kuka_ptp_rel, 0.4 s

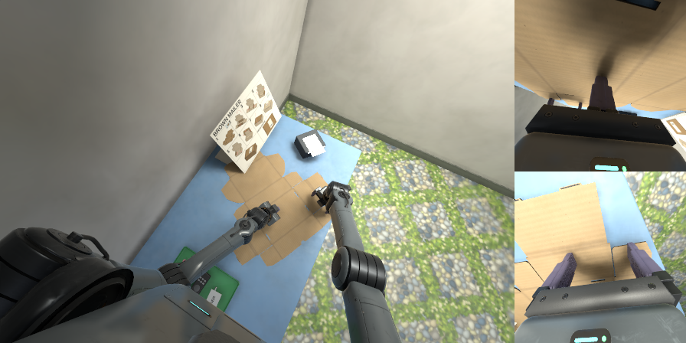R joints 39 -7 -9 14 0 -53 -143, 545 -143 819, 1 0 -100, -44 -90 0, 94. L joints -11 -9 -16 73 4 -32 -18, 404 31 820, 49 -23 -84, 43 90 0, 0. Torso joints 665. Base. Camera 209 28 1772, 32 18 -93, 49 -87 0

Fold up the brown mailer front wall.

R: PTP_REL {A1 -10.83, A2 3.21, A3 -4.08, A4 24.01, A5 -6.51, A6 -12.68, A7 7.92}
L: PTP_REL {A1 0.00, A2 0.01, A3 0.01, A4 -0.08, A5 -0.02, A6 0.07, A7 0.01}
L: GRIP(0.2)
